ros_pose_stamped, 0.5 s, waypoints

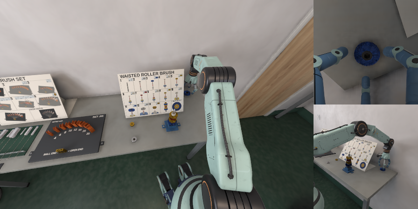R 570 -293 43, -1 0 -100, 95 30 -1, 73, tips 0 -44 146, 38 22 147, -39 23 146. Base. Camera 50 183 634, 60 -22 -77, -35 -94 0
pose: {position: {x: 0.5705, y: -0.2929, z: 0.0428}, orientation: {x: -0.591, y: -0.806, z: 0.003, w: 0.005}}
gripper: {position: 0.0729}
thumb: {thumb_x: 0.0000, thumb_y: -0.0444, thumb_z: 0.1463}
index: {index_x: 0.0383, index_y: 0.0217, index_z: 0.1471}
middle: {middle_x: -0.0389, middle_y: 0.0226, middle_z: 0.1461}
base: {forward: 0.0000, left: 0.0000, turn_left: 0.000}

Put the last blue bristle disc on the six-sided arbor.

pose: {position: {x: 0.5707, y: -0.2911, z: 0.0183}, orientation: {x: -0.591, y: -0.806, z: 0.002, w: 0.003}}
gripper: {position: 0.0730}
thumb: {thumb_x: 0.0000, thumb_y: -0.0450, thumb_z: 0.1470}
index: {index_x: 0.0384, index_y: 0.0217, index_z: 0.1470}
middle: {middle_x: -0.0387, middle_y: 0.0225, middle_z: 0.1461}
base: {forward: 0.0001, left: 0.0000, turn_left: 0.000}
